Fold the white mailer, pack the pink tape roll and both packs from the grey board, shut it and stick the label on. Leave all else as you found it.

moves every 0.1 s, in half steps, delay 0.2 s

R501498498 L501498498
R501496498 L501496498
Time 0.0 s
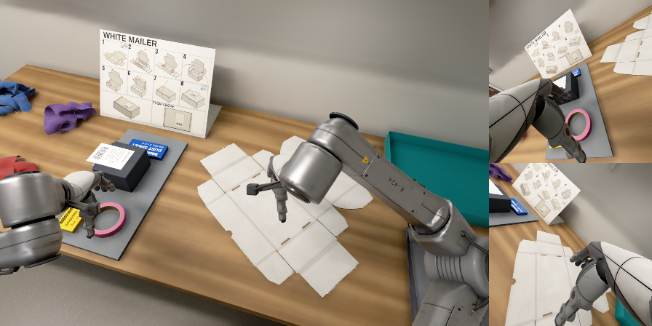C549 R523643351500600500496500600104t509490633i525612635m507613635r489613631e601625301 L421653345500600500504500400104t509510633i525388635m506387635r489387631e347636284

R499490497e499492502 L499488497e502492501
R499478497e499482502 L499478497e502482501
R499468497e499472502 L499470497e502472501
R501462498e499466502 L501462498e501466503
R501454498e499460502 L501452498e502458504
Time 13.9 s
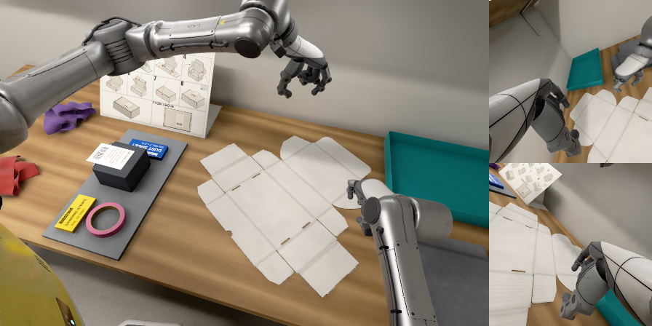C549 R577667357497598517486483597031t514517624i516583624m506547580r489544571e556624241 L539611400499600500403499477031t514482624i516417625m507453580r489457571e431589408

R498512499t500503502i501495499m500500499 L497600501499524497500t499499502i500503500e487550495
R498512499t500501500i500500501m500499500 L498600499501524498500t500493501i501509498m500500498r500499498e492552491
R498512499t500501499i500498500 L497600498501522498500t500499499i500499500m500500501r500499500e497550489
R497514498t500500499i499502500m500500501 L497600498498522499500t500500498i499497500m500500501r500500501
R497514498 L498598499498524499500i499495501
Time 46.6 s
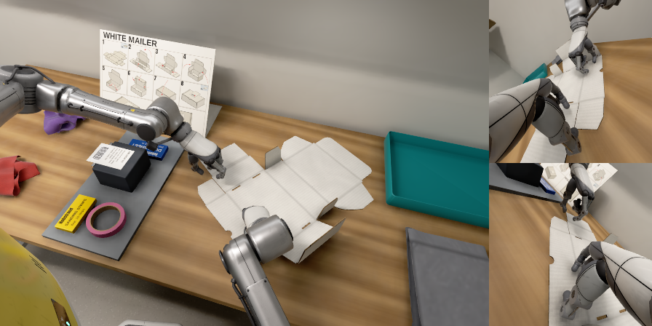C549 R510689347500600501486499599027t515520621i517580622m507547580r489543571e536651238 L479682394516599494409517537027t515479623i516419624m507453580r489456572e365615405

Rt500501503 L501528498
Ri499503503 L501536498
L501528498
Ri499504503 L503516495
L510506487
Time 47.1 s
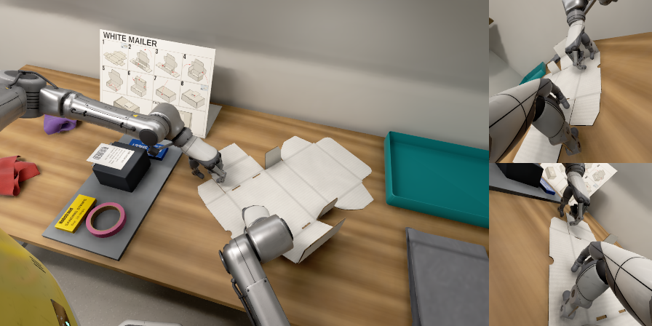C549 R510689347500600501486499599026t515520622i517579623m507547580r489543571e536651238 L479688394516599493409517537027t515479623i516419624m507453580r489456572e366618404

L512502484
L511502485
Ri499505502 L509500489
L507496492
L504490493t500499500
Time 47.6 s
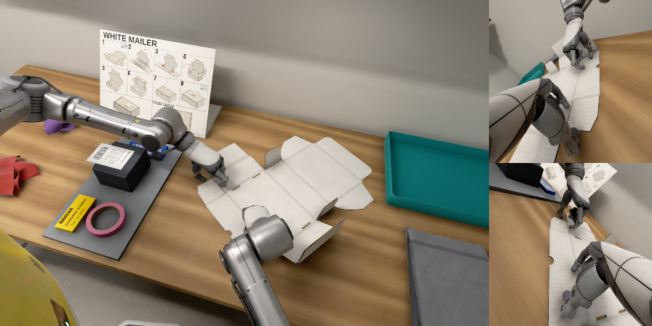C549 R510689347500600501486499599026t515521622i517579623m507547580r489543571e536651238 L481689391515599494409516537028t515480622i516419624m507453580r489456572e367621404

Ri499506503 L504480493t500497499
L504472493
L505470491t501495499
L508470491t501494499
Ri499507503 L510472487t501493499
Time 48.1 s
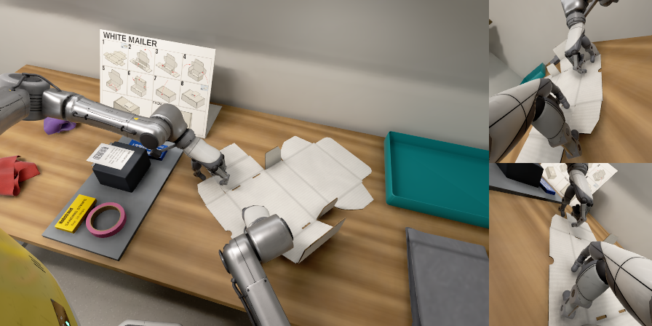C549 R510689347500600501486499599026t515521622i517580623m507547580r489543571e536651238 L482684390516599494409517537031t514483623i516419624m507453580r489456572e367620404

L512474484t501492499
L513476482
L516480479t502491499
L517482478t502490499
Ri499508503 L518488476t502489499
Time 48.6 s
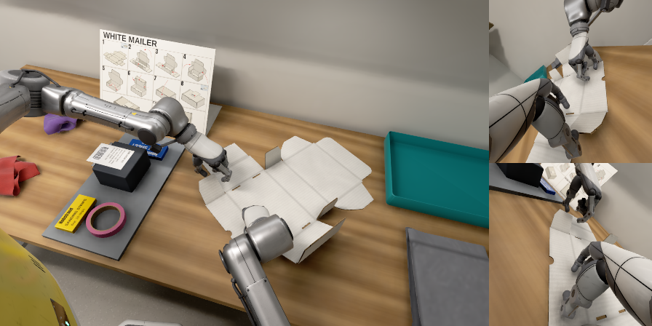C549 R510689347500600501486499599026t515521622i517580623m507547580r489543571e536651238 L484677388515599494409516537031t514483622i516419624m507453580r489456572e368618405

R500526496 L519492474t502488499
L522498473494496499500t502488500
L526508475485486498500t502489501
Ri499508503 L527516476479478497500t501490502
L527522481476476498500
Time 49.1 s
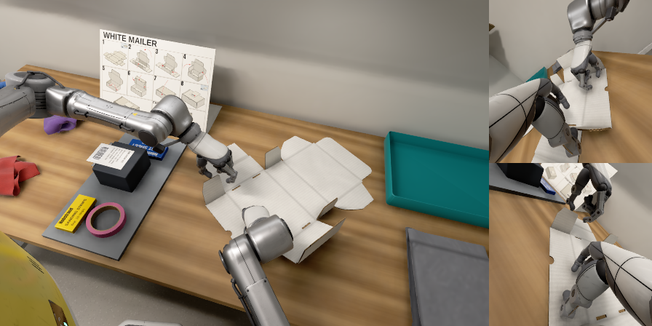C549 R510689347500600501486499599026t515521622i517580623m507547580r489543571e536651238 L488672382515599492408517535026t515478619i516419624m507453580r489456572e372619406

L525526484478476499500t499502505
Rt499498502 L523518483479476497500t499505504
L519508483479476497500t499505502
L517508482478476499500t499505501
Rt499499503 L516514484479476500500t499505500
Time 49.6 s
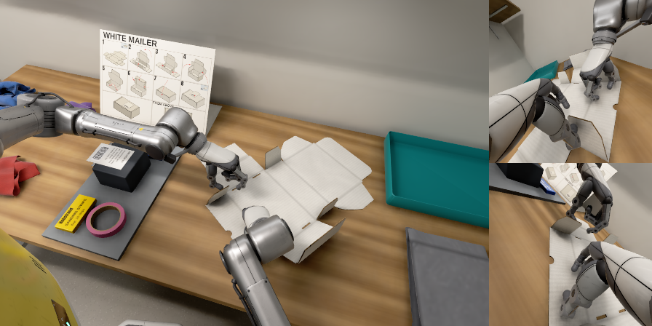C549 R510689347500600501486499599026t515521622i517580623m507547580r489543571e536651238 L495676377519595476403522509021t516473623i516419624m507453580r489456572e374631400

L516518488479476500500t499504499
Rt499498503 L513522489479474500500t500503499
Ri498508503 L511526493479476500500t500502499
L507528495478476499500
L505528499479476500500
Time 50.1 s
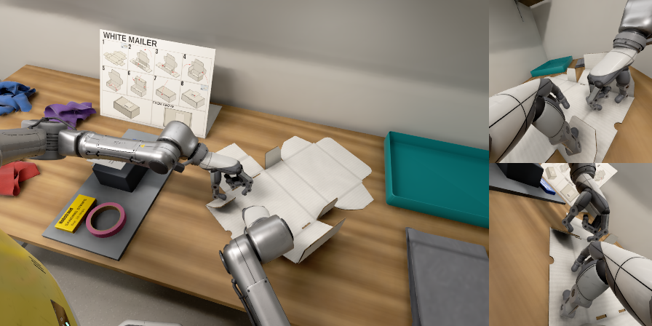C549 R510689347500600501486499599026t515522622i517580623m507547580r489543571e536651238 L499680373526589462404521482027t515479623i516419624m507453580r489456572e374644391

Ri498509503 L503526499484480500500
Rt499497502
L499490502503502499500
L494460506512512500500
L484444516519520499500
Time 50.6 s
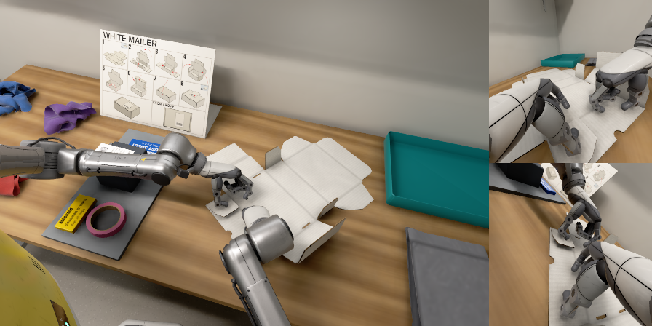C549 R510689347500600501486499599026t515522622i517580623m507547580r489543571e536651238 L500685372533583454408517466028t515480622i516419624m507453580r489456572e373653381

L474446529521524500500t500499500
L471452532521524500500
Rt499496503 L478450522521524500500
R500514496 L486462524521522500500
R500490496i498510504 L493490544516520500500
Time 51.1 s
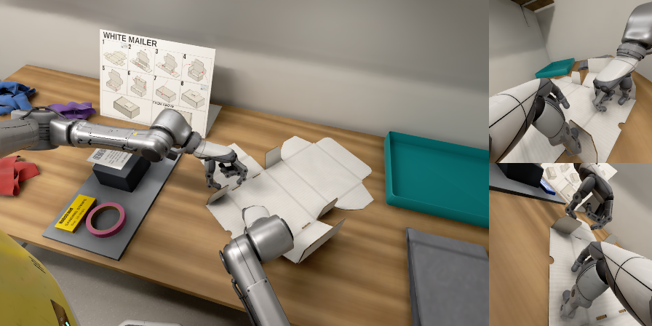C549 R510689347500600501486499599026t515521622i517580623m507547580r489543571e536651238 L494672378525590465403522487027t515480622i516419624m507453580r489456572e370638394

R512478507i498509503 L494512563513518501500
R537480528t500500499i500501500 L491518568513516501500
R557490542t500502497i501493497 L486518568516516500500
R565494548t501502498i502492497 L489518567516516500500
R565496548 L490518566513516501500
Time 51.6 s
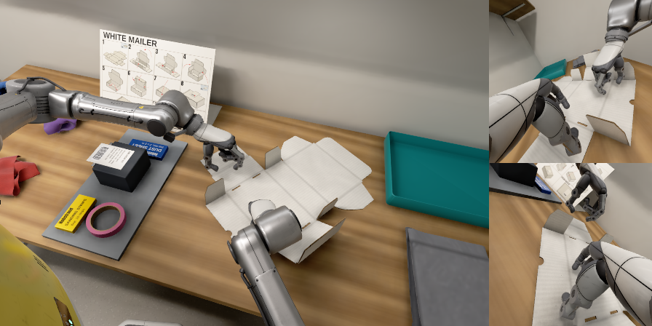C549 R516686351500600500486500599032t514519624i515588626m507547580r489543571e539648241 L492672394520595475403522508027t515479622i516419624m507453580r489456572e370622404

R566498547i500498499 L489520567513516501500
R553504537 L491520568516516500500
R527516518 L489520567516516500500
R506524501 L491518564516514500500
R498526496 L491516560515514502500
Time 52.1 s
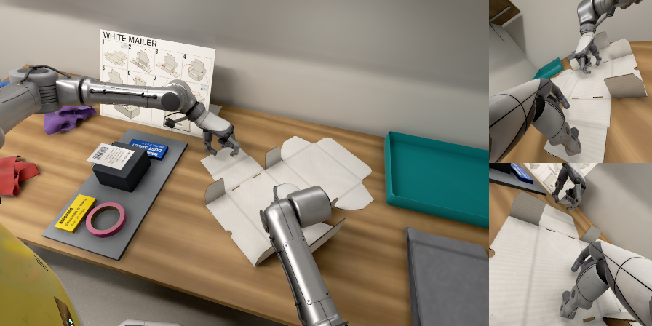C549 R532686364500600499486501599028t515520623i517581623m507547580r489543571e543641251 L489678414517597485406521526027t515479622i516419624m507453580r489456572e374617407

R498522496 L492512546511512501500
R499524495t500501500 L498508529507506499500
R499524495t500502501 L499506513504502500500
Ri500500502 L500502504
Rt500503502
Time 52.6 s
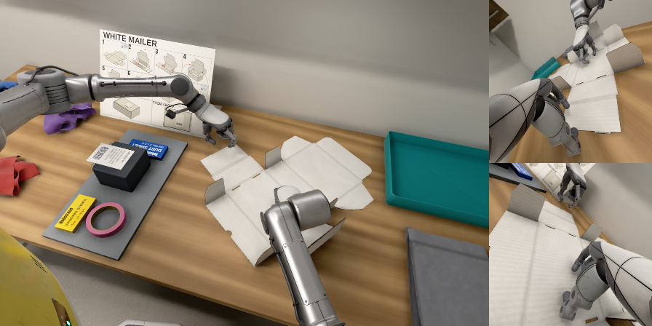C549 R532689364500600500486500599028t515519621i517581622m507547580r489543571e542642252 L487682427517598493409518537027t515479622i516419624m507453580r489456572e379618407

hold
Rt500504502i499501503
L503508499
L504528498
Rt500505502i499501503 L502536497
L501528498
L505516496
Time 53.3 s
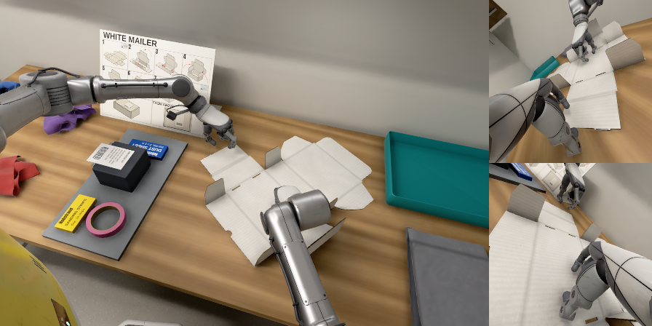C549 R532689364500600501486499599028t515519621i517580623m507547580r489543571e542642252 L487685427516598493409518537027t515479622i516419624m507453580r489456572e380619407

Rt501505502 L509506489
Rt501506502 L511502485
Ri500502503 L512502486
L509500489e505496503
Rt501506502 L506496494
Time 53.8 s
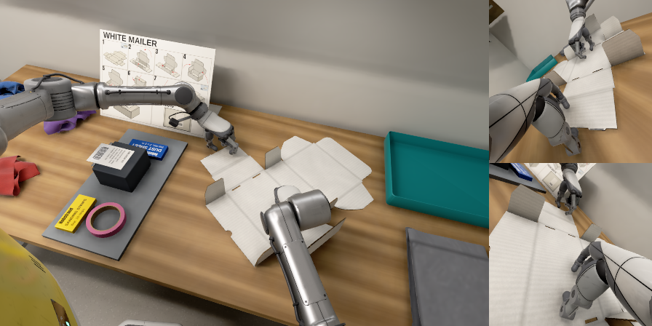C549 R532689364500600501486499599028t515520622i517580623m507547580r489543571e542642252 L488689425516598493409517537027t515479622i516419624m507453580r489456572e382622406

L503488495
L503478495
Rt501507501i499503502 L504472493t501496500
L507470492t501495499
L509470489
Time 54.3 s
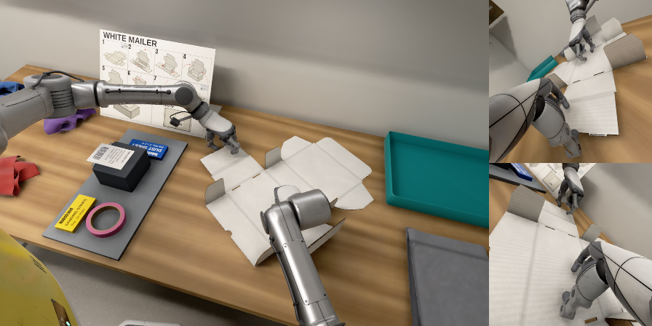C549 R532689364500600501486499599028t515520623i517580624m507547580r489543571e542642252 L489686424516598493409517537030t514482623i516419624m507453580r489456572e381620407

L511472485t501493499
Rt501507501 L513474482t501492499
L516476479t502491499
L518478476
Rt501508500i499503501 L518482476t502489498
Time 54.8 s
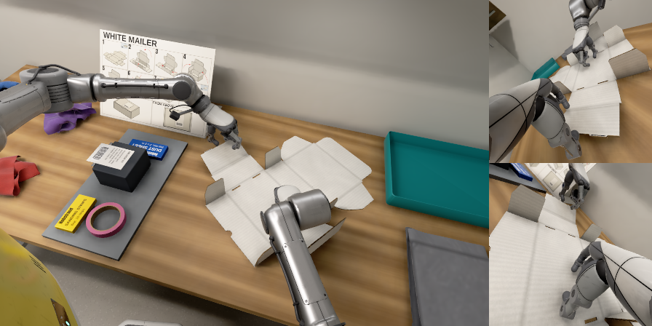C549 R532689364500600501486500599028t515520623i517580624m507547580r489543571e542642252 L491678422516599494409517537031t514484623i516419624m507453580r489456572e381617408

L519486474
L520492472t502488499
Ri499503502 L522500469500504500500t501493501i500503500
L523510464501514505500t500497501i500503499
L521520464503520511500t500491500i501509497m500500498r500500498
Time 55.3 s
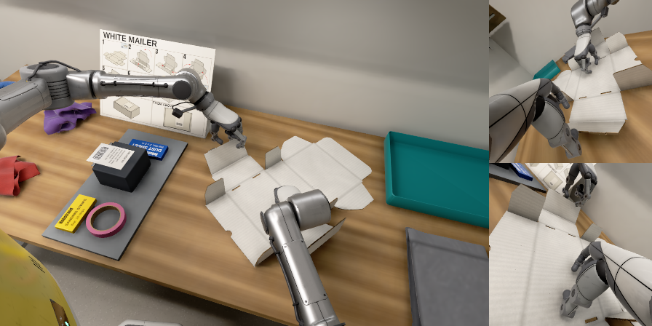C549 R532689364500600501486499599026t515522622i517581623m507547580r489543571e542642252 L494673417515599494409517537029t515481621i516419624m507453580r489456572e382615409

R499524497497502501500t501504501 L516528468505522515500t501482498i503517494m500500496r500500497
L507536476508522514500t501481499i503517494r500500497
Rt500503501 L498546487506524513500t501479497i504520492m500500497r500500497
Rt500502501i499502503 L490542497504520509500t499491501i502513497m500500497r500500497
R499524497t500501501 L494522499t501485496i502514495m500500497r500500497
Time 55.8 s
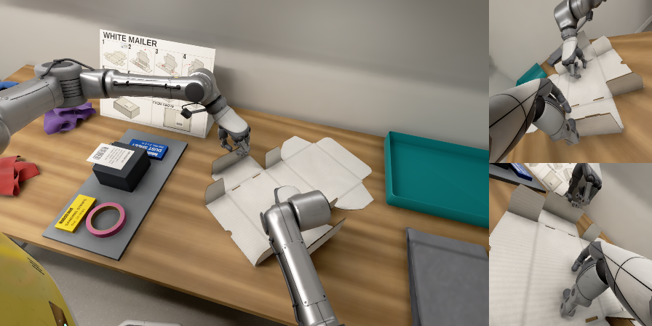C549 R532689364500600501486499599024t515524622i517581623m507547580r489543571e542642252 L498674409504600498415504553000t519460616i519437618m507453576r489456569e392614410

L494510499t501484495m500500497r500499497
L495508501500500500500t502480493i503516493m500500497r500499497
Rt500501501i499504503 L494502503t501480493m500500497r500499497
L490492506t501480492m500500497r500499497
Rt500500502 L493480505t502478490i503518490m500499498
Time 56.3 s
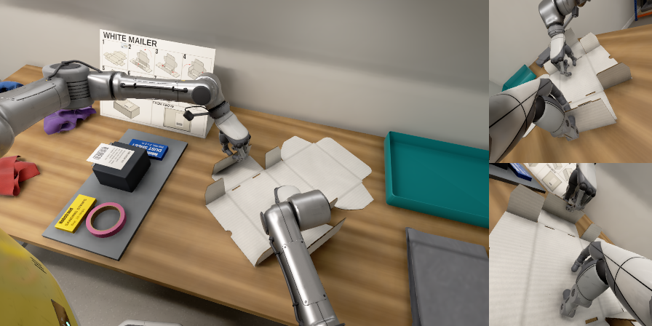C549 R532689364500600501486499599025t515523622i517580623m507547580r489543571e542642252 L497678410500600500420500560000t519458618i520441619m507453572r489456564e395614410

L498466499t503476488i504519489m500499498r500499498e496478507
Rt500500502i499505503 L507458488502500501500t503476488i504520489m500499499r500499499
Ri499506504 L515456478504500505500t503475487i504520488
L523458467506498510500t503475486
L534462457512498519500t503474486
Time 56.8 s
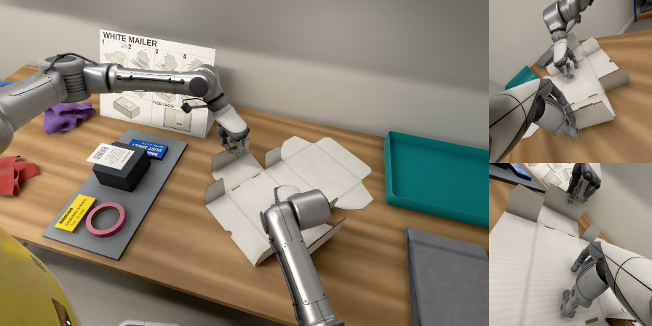C549 R532689364500600501487499599025t515522622i517579623m507547580r489543571e542642252 L496671410500600501421499561000t518458621i520443621m507452568r489454560e393610411

R499526493t500499502i499507503 L540470449518500524500t503474486
Ri499508503 L544480442518500524500t503474485
L545490441518498524500t503474485
Ri499508503 L543500444518498522500t503474486
Ri499509503 L538506450515498518500t504474486
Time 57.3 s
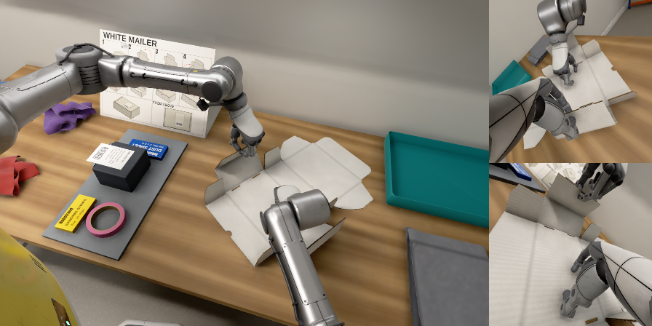C549 R532689364500600501486499599025t515522622i517579623m507547580r489543571e542642252 L504662400482598513423478559000t518459621i520443622m507452568r489454560e408604412

Rt500498502 L531512458512500516500t504474487
L513510482504500505500t502485494i503512493
Rt499497502i498509503 L481498521493498489500t500498500i500502499
L456492553482498478500t500501500i499501499
Rt499495502 L448496563478498474500i498500499
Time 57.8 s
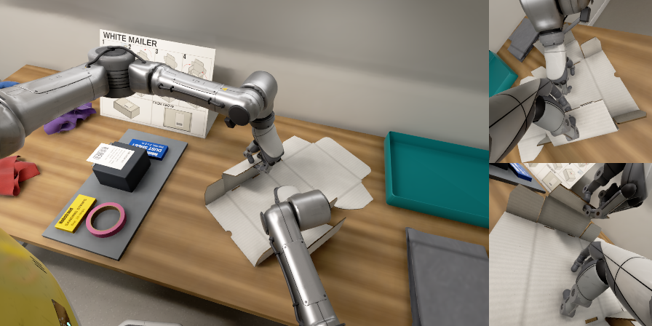C549 R532689364500600501486499599024t515523622i517580623m507547580r489543571e542642252 L512662390467591525428459556000t518459621i521442623m507452568r489454560e426602408

L453504558477498471500t500501499e403510516
L460512551479500472500t500501500i500498500
Rt499495502i498510503 L466516543482500476500t499504500i499495500
L475516532485500482500t499509501i498489501m500501505r500502505
L483492522489500487500t498512501i498487501m500502508r500501506
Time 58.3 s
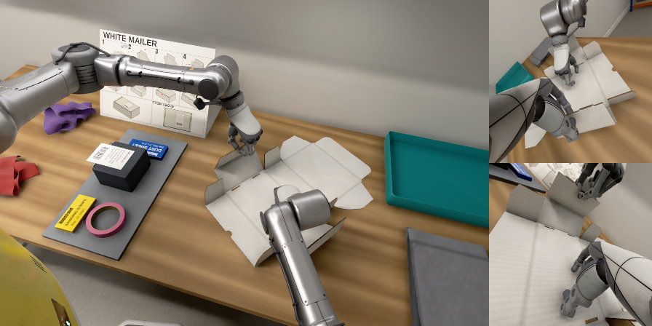C549 R532689364500600501486499599025t515522622i517580623m507547580r489543571e542642252 L501663403490599508421487560000t518461621i520441623m507452568r489454560e401605413

Rt499494502i498511503 L488442516m500502508r500501506
R499516493 L492424509t499504500m499500506r500501506
R499496493 L498456503t500499500m499499504
R500482496t499494501 Lt500499500r500501503
R501482498t500499500 L501498498m500500502
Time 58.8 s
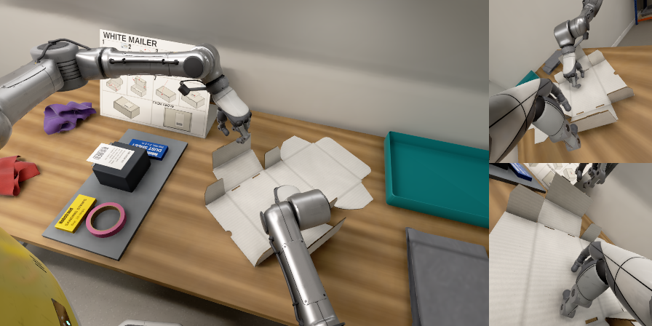C549 R532689364500600501486499599026t515522622i517580623m507547580r489543571e542642252 L496655409500600500420500560017t516474622i518427624m507454577r489456568e392602413

R497484498t501503498i501495498 Lr500500501
R496492495t501504499i502491498
Ri501492498
hold
hold
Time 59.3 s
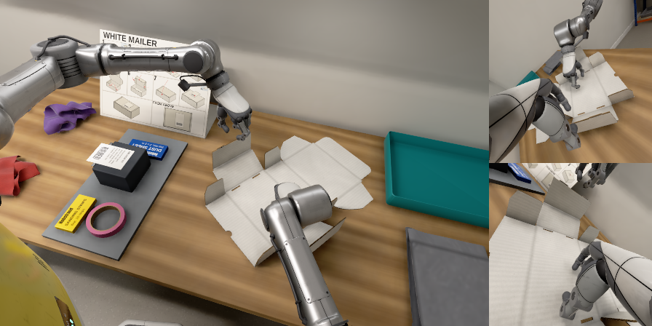C549 R532685364500600500487500599030t515520622i516585625m507547580r489543571e543641252 L496653410500600500420500560016t516472622i518426624m506453580r489456571e392601414

hold
hold
R499498495 L498498496
hold
R500500496
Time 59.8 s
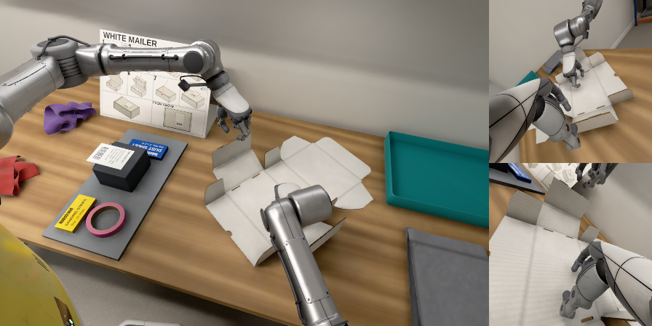C549 R532686364500600499487501599027t515521623i516581624m507547580r489543571e543641252 L497653410500600500420500560016t516472622i518426624m506453580r489456571e392601414

hold
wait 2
Rt500498502i500503503m500500503
Rt498491508i502513510m499503520
Rt496480511i502524511m498525544
Rt495474507i507524506m500551547
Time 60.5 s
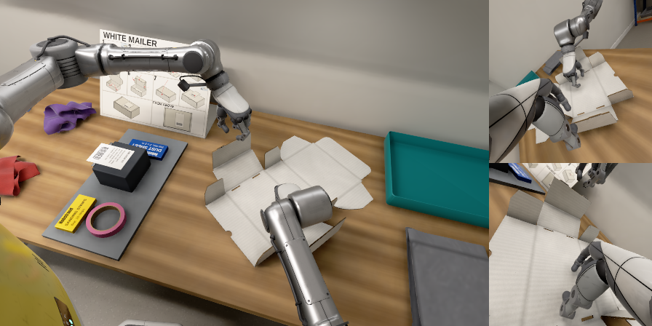C549 R532686363500600499487501599030t514519624i516583626m507547583r489543571e543641251 L496653409500600500420500560016t516472622i518426624m506453580r489456571e392601414

Ri506512502m501559530
Ri506506499m502535508
Rt499496499m501518500
Rm501509500
Rm500505500
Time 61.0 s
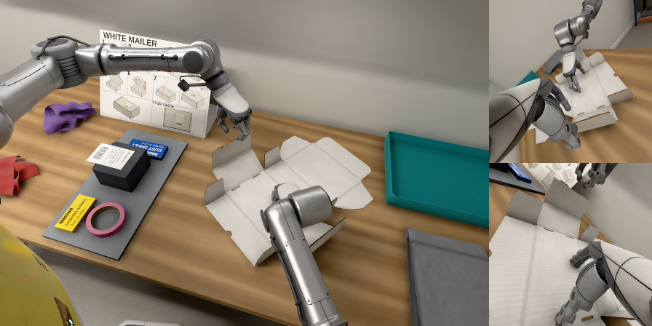C549 R532686363500600500487500599101t509492633i525611635m507607635r489543571e543641251 L496653409500600500420500560016t516472622i518426624m506453580r489456571e392601414

Rm500501500 Lt500501501i500498502m500500501
Lt498506507i500490508m500499512
Lt496519512i501477512m499487534
Lt494531509i505469508m499456549
Lt495528503i507478503m501443538
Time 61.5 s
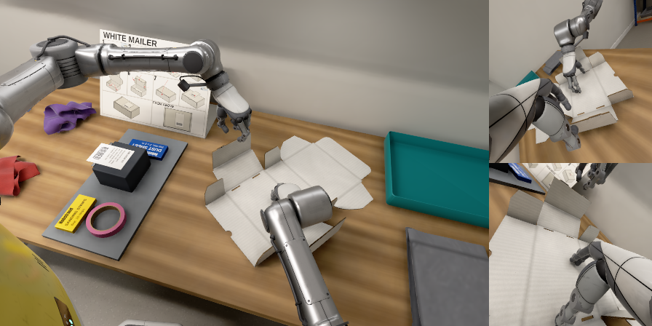C549 R532686363500600499487501599104t509490633i525612635m507613635r489543571e543641251 L496653409500600500420500560025t515477627i518419630m506453589r489456571e392601414

Li506487499m501455516
Lm501476502
Lt499503499m500489500
hold
hold
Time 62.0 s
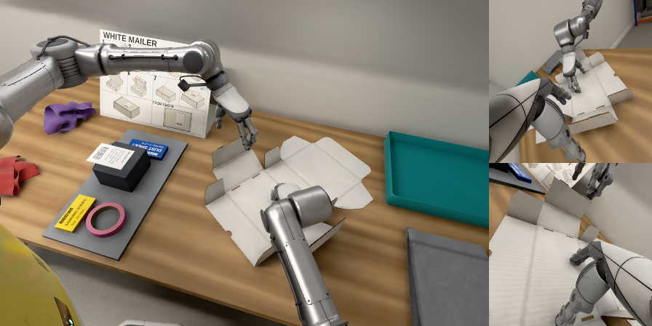C549 R532686363500600499487501599104t509490633i525612635m507613635r489543571e543641251 L496653409500600500420500560102t509508633i525388635m506391635r489456571e392601414

R499474497 L487502467505504496500t501494501i500502500m500505500
R498454499500498500500t500502501i500499501m500498500 L473504439511508493500t501490501i500506500m500509500
R494468503500488500500 L466504430512510491500t502488501i500508500m500511500
R492496507500476500500m500498500 L466506430511510493500t502489500i500509500m500511500
R490512510500472500500 L470512432511510493500t502490500i500510500m500511500e470504497
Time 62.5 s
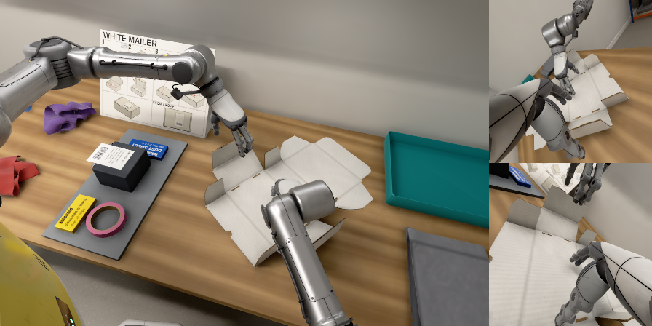C549 R532680364500600500485500599104t509490633i525612635m507612635r489543571e544639252 L493654402503600505423499563091t510502634i525393635m506395635r489456571e387602413

R491516511502474501500 L472518436511510493500t502490500i500510500m500511500
R495522504500484500500e501490514 L473524439508508493500t502490500i501510500m500511500
R498524499 L472528440508508493500t502489500i501510500m500510500
R498526496 L475532447508508493500t502490500i500511500m500510500
R498524496 L480534454507508495500t501491500i500511500m501510500
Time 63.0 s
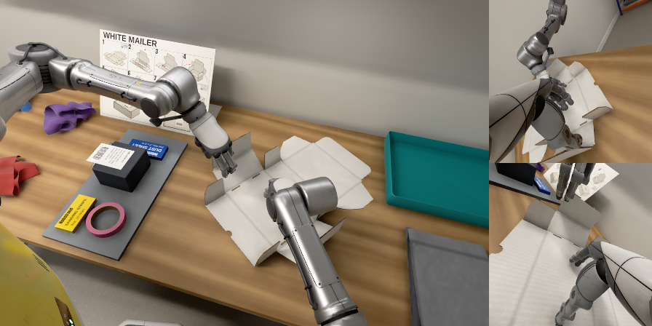C549 R530685366501600499465501594103t509492634i525611635m507611635r489543571e546635256 L485659385511598515428498570058t513485634i526410635m506413635r489456571e378604412

R500524496 L487526470t501492500i500511500m501504500
R500524496 L495514485501502498500t500498500i500505500m500504500
Rm500501502 L499506495t500498500i500504500m500503500
Ri500499500 Lt500498500m500502500
R500522496m500502503 Lt501485496i499509498m500507498r500500498
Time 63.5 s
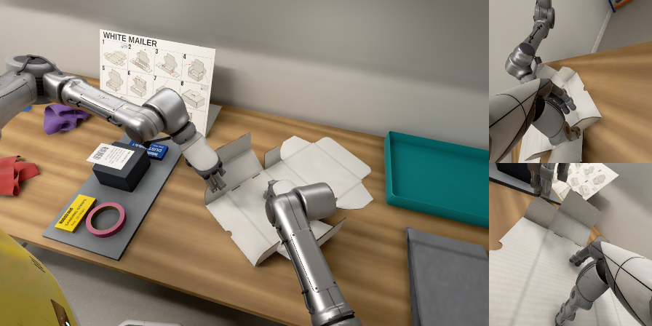C549 R529687366500600502466498594103t509491633i525611635m507610634r489543571e545636255 L481665377516597519431497573034t515474634i526424635m507424635r489456571e374610409

Lt500499500i500501500m500501500r501500500
R500522496493500501500m500503503 Lt500494499i499503499m500503499r500500499
Lt499507502i500496501m500498501r500500501
Rt500502501i500501500m500504502 L502500504m500498501
hold
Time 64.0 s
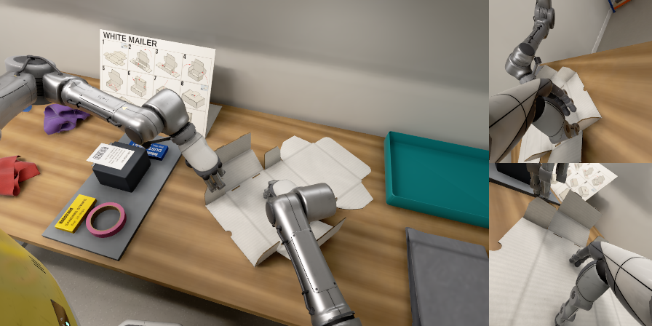C549 R529686367500600503466497594103t509490633i525610635m507609635r489543571e545637255 L481666376516597519431497573022t516467633i525429635m507428634r489456570e374611409

Rm499505501
Rt500503501
Ri500499500m499501501
Rt500508502i500497501m500497501r500500498
Rt500513503i500495502m500495501r500500497 L500512500
Rt500511502m500496501r500500497 L501534498
Rt500509502i500498500m499497501r500500497 L501548498
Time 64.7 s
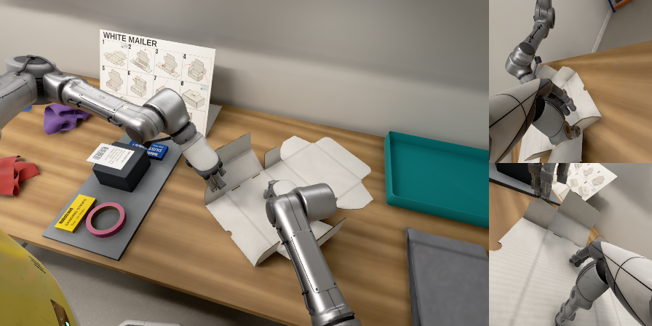C549 R529686366500600503466497594102t509491633i525610636m507609635r489543571e545637255 L481666377516597519431497573030t515472634i525426635m507426635r489456571e374611409

Rt500506501m499498501r500500497 L501548498
Rt500506501i500501500m499499501r500500497 L501534498
Rt500504501m500500501r500501497 L501514498
Ri500501500r500501499
Rt500503501m500500502r500501501
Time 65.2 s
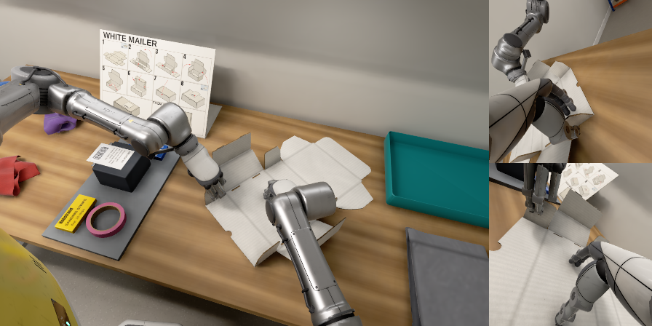C549 R529686367500600502466498594100t509492633i525608636m507609634r489543566e545636255 L482676377516597519432497573030t515472634i525426635m507426635r489456571e374617407

Rt500502501m499501502r500500503 Lt501496500i500504500m500503500
Lt501494500i500505500m500505500
Rt500501500i500502499r500499502 Li500505500m500505500
Rt500504501i500500499m500499502 Lt501496500i500505500m500505500
Rt500505501r500500499 Lt501496500i500505500m500505500
